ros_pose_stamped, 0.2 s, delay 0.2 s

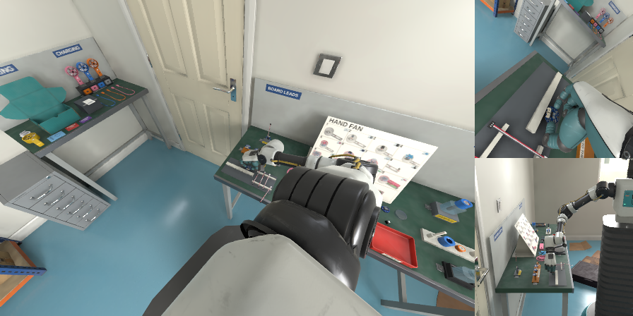R 326 -469 814, 0 0 -100, 96 29 0, 16, tips 17 24 107, 17 66 108, 7 45 65, -10 42 58, -22 41 52. Base. Head -48 52. Camera 40 -62 1540, 41 -45 -79, -74 -67 0
pose: {position: {x: 0.3265, y: -0.4690, z: 0.8141}, orientation: {x: 0.596, y: 0.803, z: 0.000, w: 0.003}}
gripper: {position: 0.0165}
thumb: {thumb_x: 0.0170, thumb_y: 0.0239, thumb_z: 0.1068}
index: {index_x: 0.0175, index_y: 0.0659, index_z: 0.1080}
middle: {middle_x: 0.0066, middle_y: 0.0447, middle_z: 0.0646}
ring: {ring_x: -0.0103, ring_y: 0.0416, ring_z: 0.0575}
little: {little_x: -0.0218, little_y: 0.0414, little_z: 0.0522}
base: {forward: 0.0000, left: 0.0000, turn_left: 0.000}
head: {pan: -0.838, tilt: 0.908}

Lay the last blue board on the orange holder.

pose: {position: {x: 0.3266, y: -0.4695, z: 0.8203}, orientation: {x: 0.596, y: 0.803, z: 0.000, w: 0.003}}
gripper: {position: 0.0009}
thumb: {thumb_x: 0.0170, thumb_y: 0.0255, thumb_z: 0.1050}
index: {index_x: 0.0184, index_y: 0.0602, index_z: 0.1057}
middle: {middle_x: 0.0066, middle_y: 0.0448, middle_z: 0.0646}
ring: {ring_x: -0.0105, ring_y: 0.0418, ring_z: 0.0574}
little: {little_x: -0.0212, little_y: 0.0406, little_z: 0.0527}
